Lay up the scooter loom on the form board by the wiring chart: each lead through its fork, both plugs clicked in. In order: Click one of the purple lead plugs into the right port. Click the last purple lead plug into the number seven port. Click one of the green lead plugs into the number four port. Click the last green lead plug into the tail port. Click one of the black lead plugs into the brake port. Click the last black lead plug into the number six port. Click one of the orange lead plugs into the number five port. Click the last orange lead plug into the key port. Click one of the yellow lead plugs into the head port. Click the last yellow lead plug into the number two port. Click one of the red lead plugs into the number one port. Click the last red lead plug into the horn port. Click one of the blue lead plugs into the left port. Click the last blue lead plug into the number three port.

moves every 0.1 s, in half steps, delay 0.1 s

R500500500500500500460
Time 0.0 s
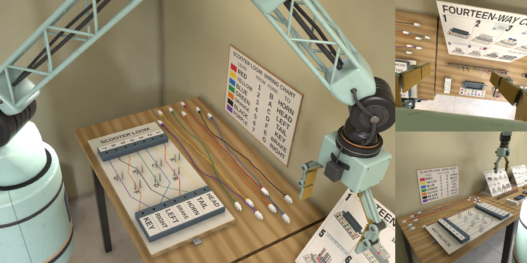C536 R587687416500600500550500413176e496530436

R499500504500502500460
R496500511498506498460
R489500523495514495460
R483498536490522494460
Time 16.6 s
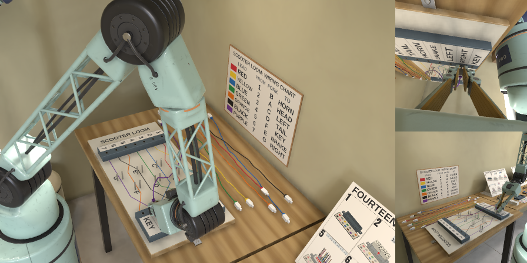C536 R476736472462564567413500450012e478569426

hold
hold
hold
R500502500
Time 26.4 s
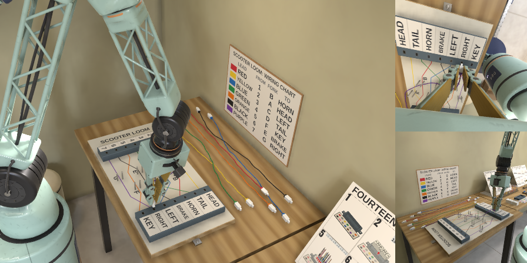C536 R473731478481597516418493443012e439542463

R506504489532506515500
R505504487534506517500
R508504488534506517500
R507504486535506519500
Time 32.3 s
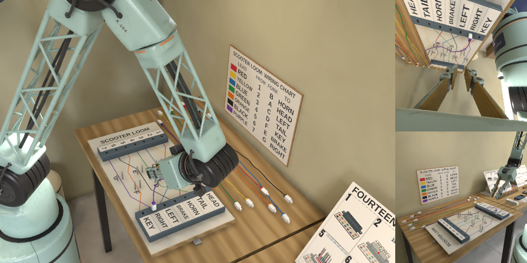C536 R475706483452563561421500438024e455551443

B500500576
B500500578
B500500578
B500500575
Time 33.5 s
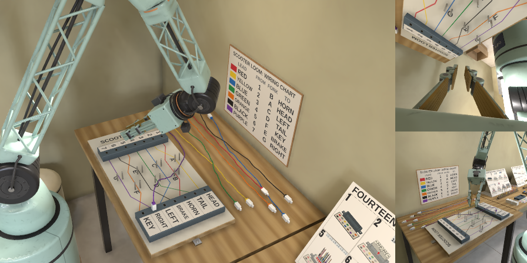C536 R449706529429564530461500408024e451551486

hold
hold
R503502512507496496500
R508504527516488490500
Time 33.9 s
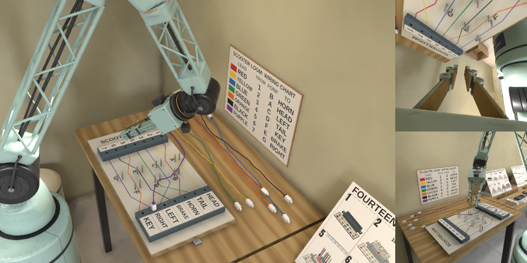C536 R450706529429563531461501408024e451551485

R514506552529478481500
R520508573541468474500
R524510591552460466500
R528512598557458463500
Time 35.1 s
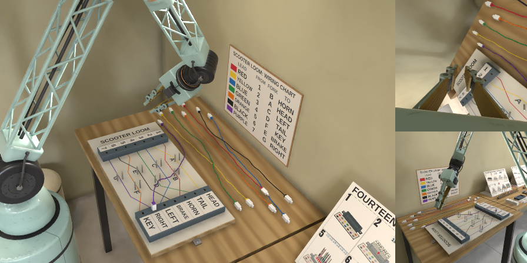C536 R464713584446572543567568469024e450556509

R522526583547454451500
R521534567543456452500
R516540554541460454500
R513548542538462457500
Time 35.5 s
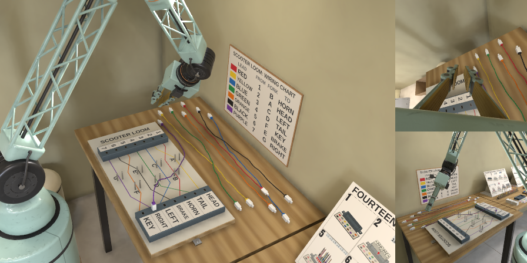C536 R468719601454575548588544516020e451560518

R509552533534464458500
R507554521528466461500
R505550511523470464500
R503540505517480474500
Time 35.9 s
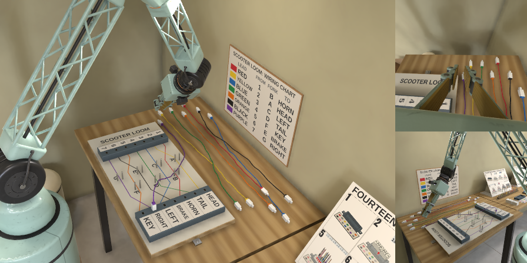C536 R470730607460575553587513548020e455565524

R500526502511488483500
R502512500
hold
hold
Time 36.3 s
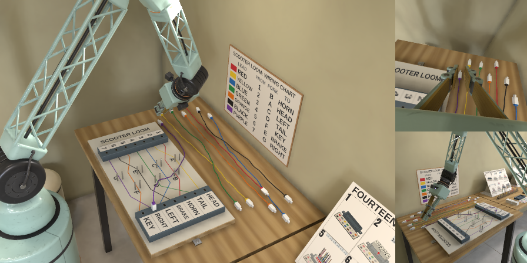C536 R470735607463575555583500556020e457567526

R500500500500500498500
hold
hold
R506506490503500503494
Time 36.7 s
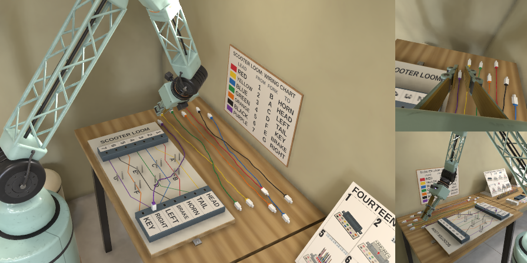C536 R470735607464576555583500556020e457567526

R514512481507500505500
R526522468512498508500
R528526461512496510500
R525530466510498510500
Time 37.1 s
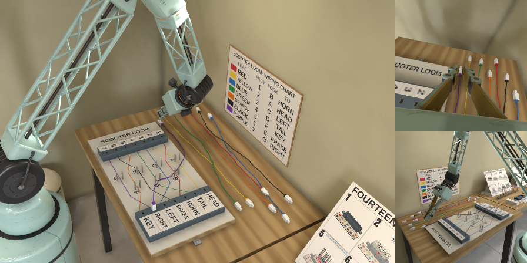C536 R474738603461571558583499556014e463570524

R512528479508498507500
R505532493
R502536500
R500532500
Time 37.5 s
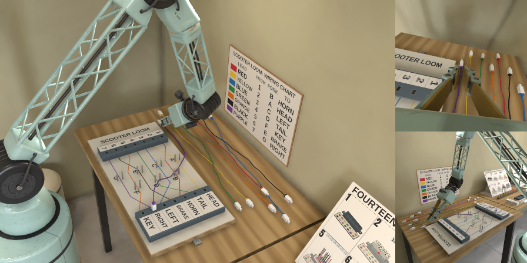C536 R476744599457566561582500557014e474578523

R500524500
hold
R502504500
hold
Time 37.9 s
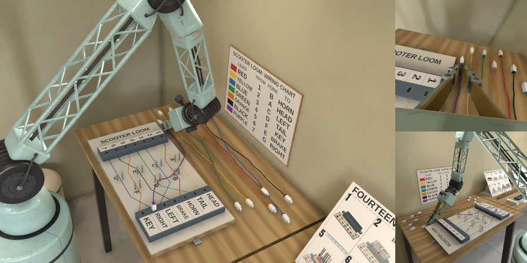C536 R476749599457567561582500558014e477582525

R500500500500500500486
hold
hold
hold
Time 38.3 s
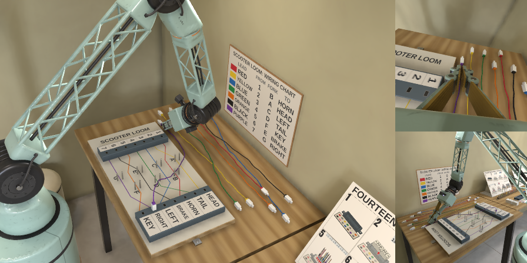C536 R476749599457567561582500558002e477582525

R502498502
R509494504
R516492509
R523496513
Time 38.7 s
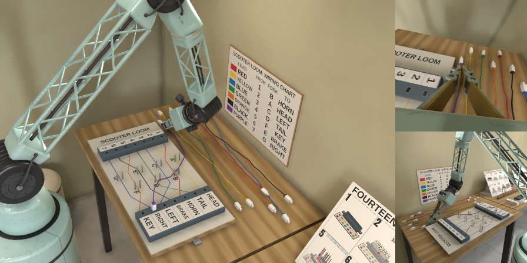C536 R477748599457567561582500557001e477582525

R523502513
R516508509
R509506504500502500513
hold
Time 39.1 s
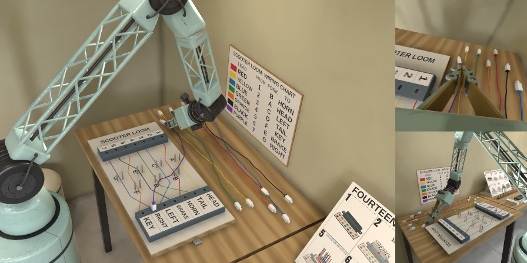C536 R481748602457567561582501558000e478583526

R500500500
hold
hold
hold
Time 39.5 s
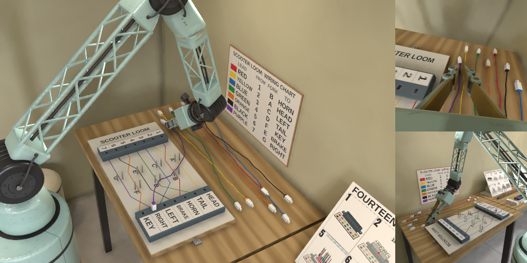C536 R482748602457567561582500557014e478583526

R500494502
R500482502
R497474507498500498512
R490472512495500497500
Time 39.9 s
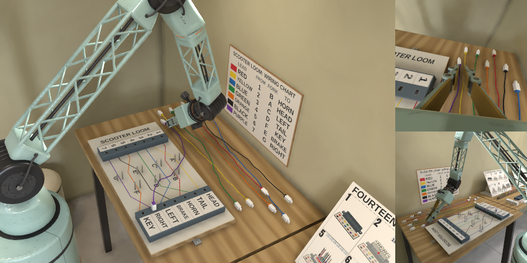C536 R482746602457567561582500557014e477582525

R483470524492500493500
R475466534488500490500
R473470537488500490500
R482478529490500494500
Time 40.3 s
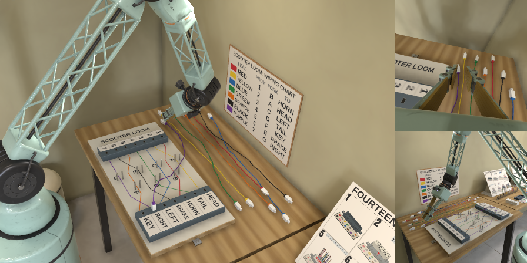C536 R478739607461573556582500557026e468575527

R491488516495500497500
hold
hold
hold
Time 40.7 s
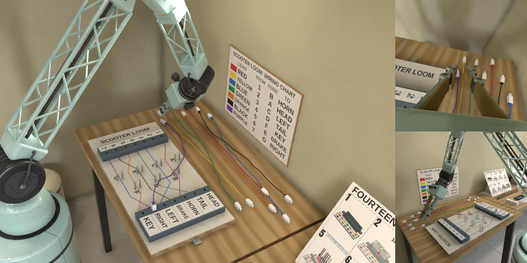C536 R476737610463576554582500557026e461571528

hold
R500502498502496502500
R498506498503494503500
R497514497507488505500
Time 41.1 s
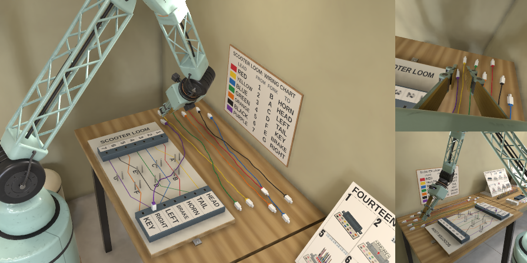C536 R476738610461575554581500558026e461571528

R495518497510484508500
R497518497510484510500
R495518495510484508500
R497516497508488507500
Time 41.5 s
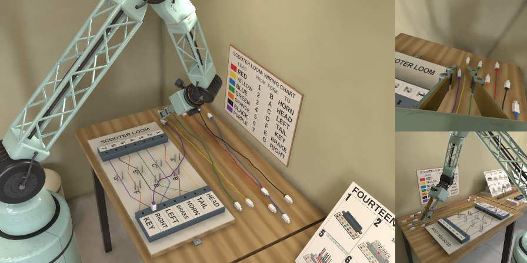C536 R475741609452570553575500567026e469578530

R498518498505494505500
R498522500
R500528500
R502526500
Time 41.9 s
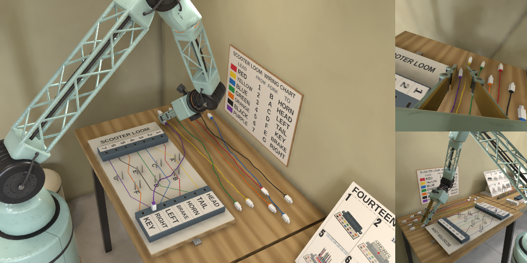C536 R474745609448566553572500570026e474583532

R502518498
R500510500500500498500
R500504500
hold
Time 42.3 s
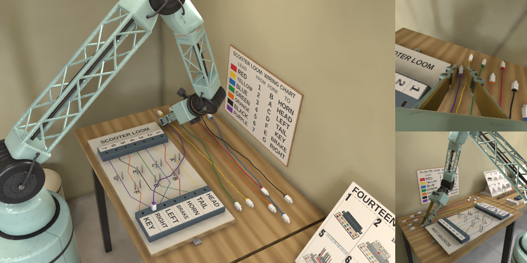C536 R474748609448566554572500570026e476586534

R500502500500500500474
hold
R500504500498500500500
hold
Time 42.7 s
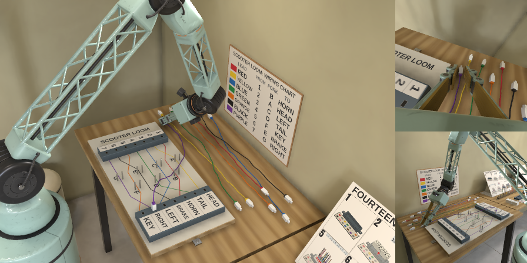C536 R475748609448566554571499570017e476586533

hold
hold
R498500498
R498490498496500499500
R498476498493502497500
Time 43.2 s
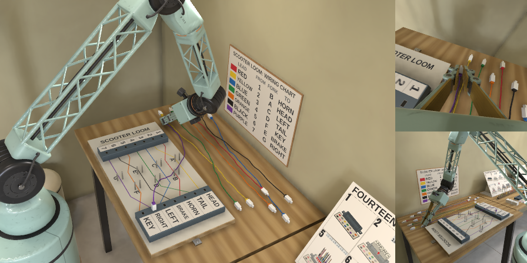C536 R475748609448566554572500570012e476586534

R498456498487502497500
R495438497483502496500
R492420493478502495500
R492406492474504493500
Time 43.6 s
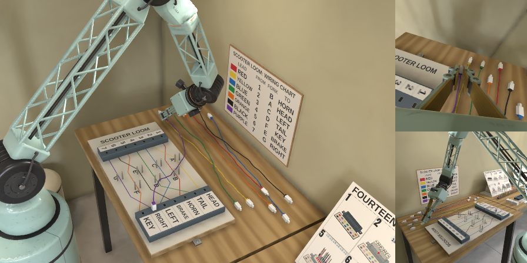C536 R474740608450571549573504568012e468578531

R489394488472506494500
R485392487470506492500
R480392484470506492500
R476392483470506492500
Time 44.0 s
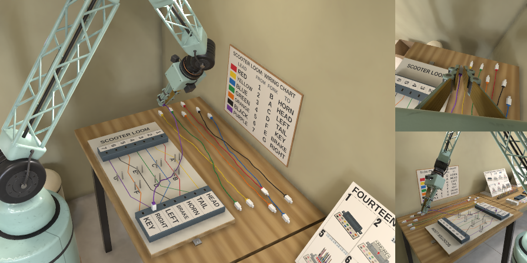C536 R472719606457582537577512563012e449561524

R471396478470506492500
R463398473469506490500
R454406469469508490500
R448410466469508490500
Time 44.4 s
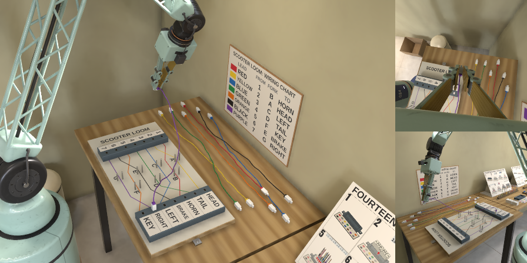C536 R466697601465591522582518555012e429549515

R440418462469508488500
R433424457469508488500
R425430455469508488500
R422436452469508488500
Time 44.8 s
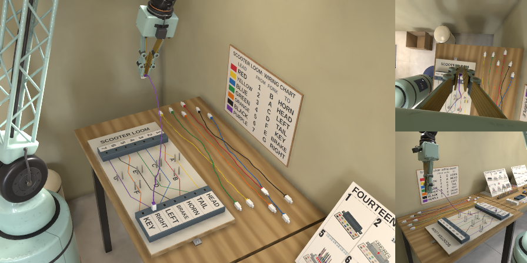C536 R454679593476597505587519545012e411541507

R417446449471510488500
R415454447471510488500
R410464446471510488500
R408474446470510486500
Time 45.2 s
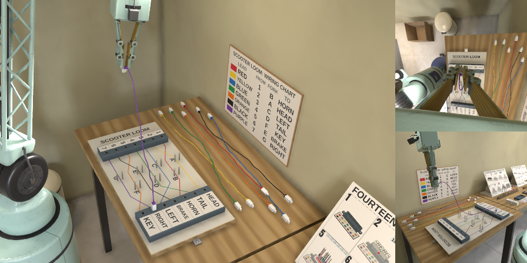C536 R437667583487599488593516534012e396537498

R406490445470510486500
R406502445472510486500
R409514448475510487500
R415520451477510487500
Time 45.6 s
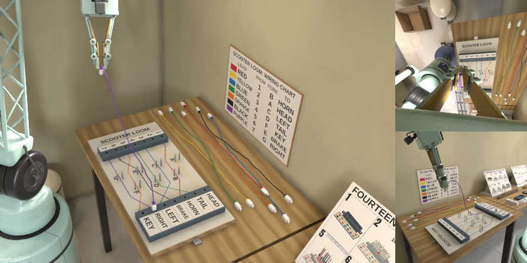C536 R418665571499596471597508525012e386535493

R429524458479508490500
R442522468482508494500
R460516476489506496500
R474512483492504500500
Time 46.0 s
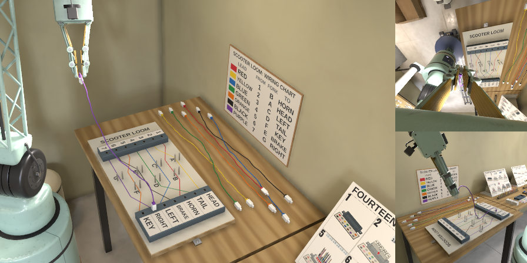C536 R403669563508591459598500519012e382535495

R486506491
R496504499498502502500
hold
hold
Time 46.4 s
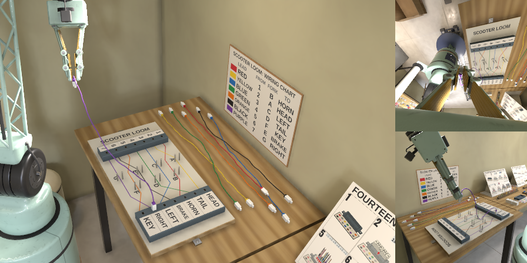C536 R399670561508589456598500517012e381535497

hold
hold
R498502498498502500500
R498504498496502499500
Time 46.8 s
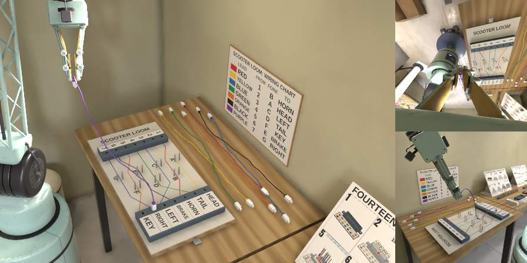C536 R399670560508589456599500517012e381535497

R499506496494504499500
R499508494492504500500
R499510494492504500500
R497508497494504499500
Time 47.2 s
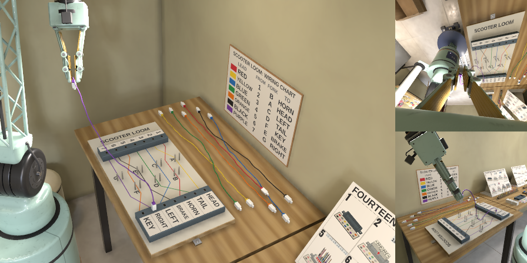C536 R399672559507587451599501514012e381536500

hold
R500502498
hold
hold
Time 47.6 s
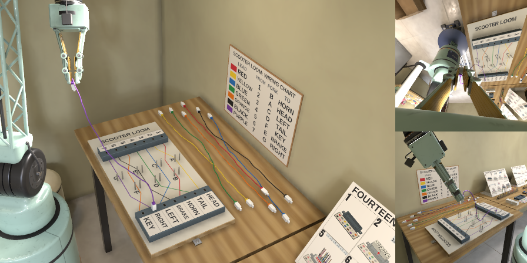C536 R399673559506586449599500513012e382537503

hold
hold
R500502498502502500500
R499504496504502499500
R499504494506502501500
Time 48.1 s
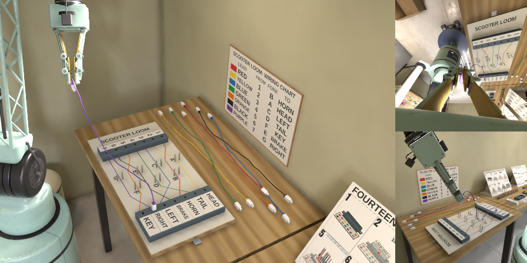C536 R399673559506586450599500512012e382537502

R497504495506504501500
R497504495506504501500
R499504496506502501500
R499504496504502501500
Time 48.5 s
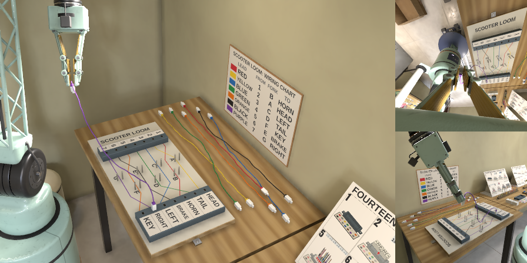C536 R398674558505588454600500510012e382536499

R500502498
hold
hold
R505504497
R508510492
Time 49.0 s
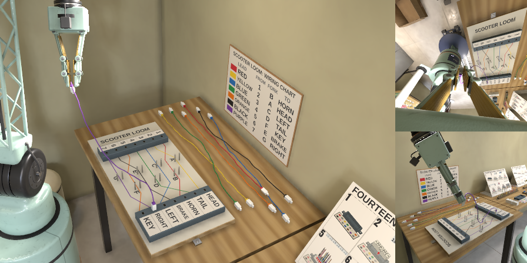C536 R398674557504589455600500509012e382535497

R515518484
R520526479
R527532474
R532538470
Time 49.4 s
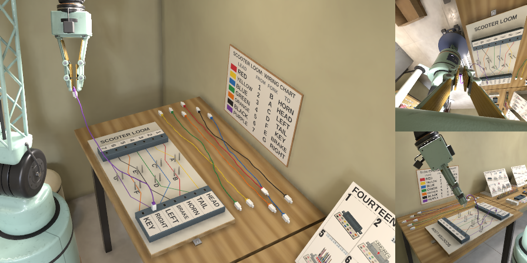C536 R401678554503589454600501509012e383535497

R536540469501502496500
R535542474503506495500
R537544482503510497500
R539548489503514497500
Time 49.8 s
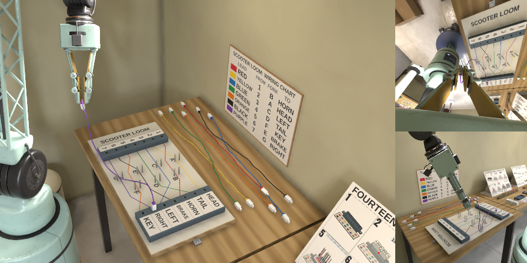C536 R408687548502589455600500506012e385536498

R536552498503518497500
R529558504503518497500
R522566507502514498500
R514574509497506497500
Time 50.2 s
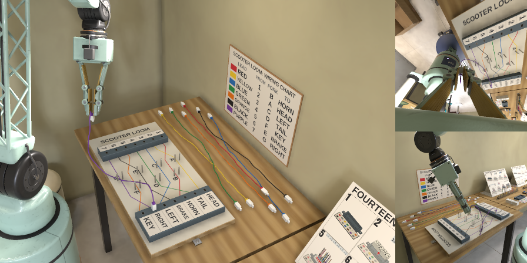C536 R416698547497590456600501494012e392538506

R505576511495494497500
R498572511493484497500
R496564509491476498500
R496558511491472498500
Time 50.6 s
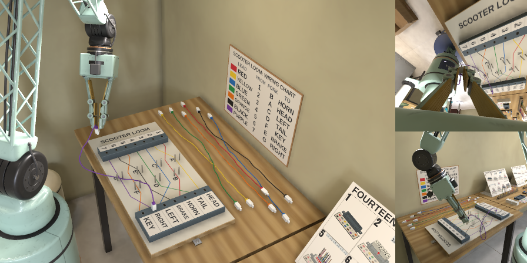C536 R417714549498587451600499496012e397545524

R498546511491468496500
R501536512491466496500
R503530512491466496500
R504528509489468498500
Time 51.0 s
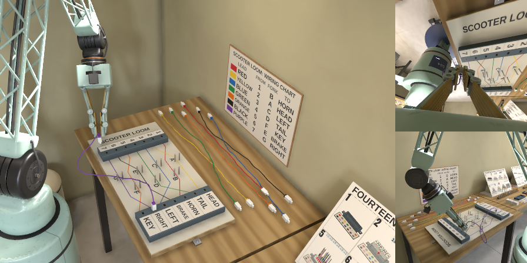C536 R417724551512583445598498518012e394552540

R505526505489468498500
R508524500489470496500
R507520496491476496500
R507516494493482497500
